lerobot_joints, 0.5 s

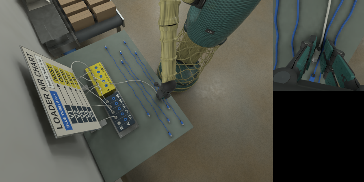R joints 127 10 23 102 137 37 165, 741 -111 842, 0 0 -100, -84 54 0, 20. Torso joints 609. Base. Camera 1116 -165 1809, -32 -12 -94, -45 89 4
{"j1.pos": 127.4, "j2.pos": 10.4, "j3.pos": 22.6, "j4.pos": 102.1, "j5.pos": 137.1, "j6.pos": 37.1, "j7.pos": 165.5, "grip.pos": 18, "t1.pos": 609.0, "forward.pos": 0.0, "left.pos": 0.0, "turn_left.pos": 0.0}

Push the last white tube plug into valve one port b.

{"j1.pos": 127.3, "j2.pos": 10.5, "j3.pos": 22.6, "j4.pos": 101.9, "j5.pos": 137.1, "j6.pos": 37.2, "j7.pos": 165.4, "grip.pos": 0, "t1.pos": 608.9, "forward.pos": 0.0, "left.pos": 0.0, "turn_left.pos": 0.0}
